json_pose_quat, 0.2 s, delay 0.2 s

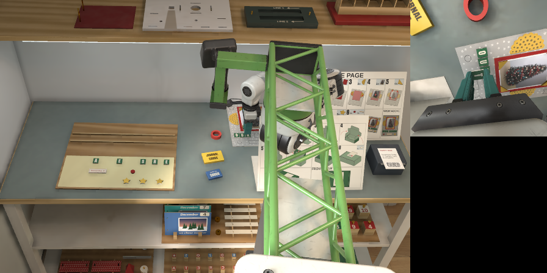R 800 78 859, 0 0 -100, 99 15 -1, 25. Base. Camera -689 161 2225, 72 5 -69, 10 -99 3
{"arm": {"position": [0.800, 0.078, 0.859], "rotation": [0.001, -0.651, -0.759, 0.003], "gripper": 0.025}, "base": [0.000, 0.000, 0.000]}

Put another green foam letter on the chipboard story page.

{"arm": {"position": [0.824, 0.027, 0.839], "rotation": [0.001, -0.646, -0.763, 0.001], "gripper": 0.019}, "base": [0.000, 0.000, 0.001]}
